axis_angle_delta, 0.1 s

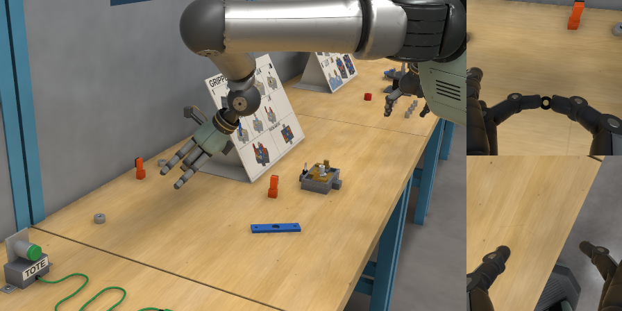R 501 -247 145, 35 -18 -92, -44 -90 1, 89, tips 0 -54 146, 23 103 129, 0 53 147, -23 102 129. L 505 464 84, 41 41 -81, 63 -77 -7, 9, tips 0 16 128, 23 -82 144, 0 -10 130, -23 -84 143. Base. Camera -632 969 619, 81 -45 -37, -47 -88 4

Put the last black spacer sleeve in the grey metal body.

right position: 0.0 0.0 0.0; rotation: 0.99 0.04 0.15 0.1; gripper: 8.9; thumb: 0.0 0.0 0.0; index: 0.0 -0.1 0.0; middle: 0.0 0.0 0.0; ring: 0.0 0.0 0.0
left position: -1.6 -6.4 0.2; rotation: -0.09 0.12 -0.99 0.5; gripper: 0.0; thumb: 0.0 -0.7 -0.4; index: 0.0 0.0 0.0; middle: 0.0 1.1 -0.6; ring: 0.0 -0.4 -0.3
base: 0.0 0.0 0.0
